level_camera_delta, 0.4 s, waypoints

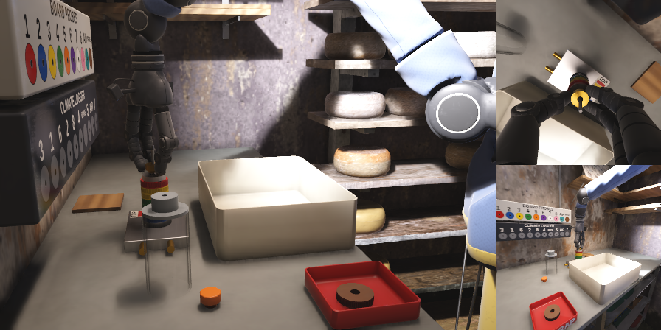R -187 208 867, 0 100 0, -68 0 73, 23, tips 0 -23 177, 15 22 179, -15 22 179. Base. Camera 1222, 0 24 97, 100 1 0

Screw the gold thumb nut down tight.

R499500500500575500483t500510496i500490496m500490497 B500500500
